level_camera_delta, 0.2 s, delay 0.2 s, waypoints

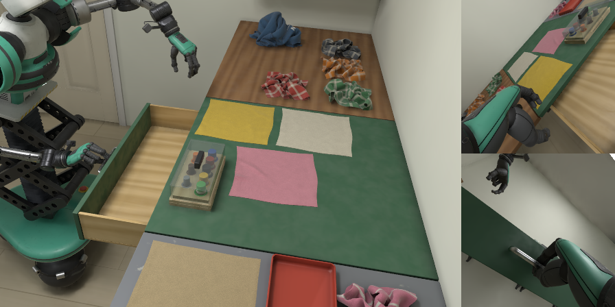R -378 900 1112, 91 38 -17, 37 -93 -7, 0, tips 15 44 123, 17 53 125, 6 49 123, -10 43 56, -22 42 51. L -142 684 1393, 0 100 0, -86 0 50, 51, tips 15 -13 124, 24 -80 125, 6 -80 125, -10 -40 66, -22 -39 60. Base. Camera 1643, 3 60 80, 100 -5 0

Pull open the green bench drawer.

R478498506500499500500t504527485i502482492m499490494r500500500l501499501 L498499500500501500501t500501499i500500500m500499500r500500500l500500500 B499500500
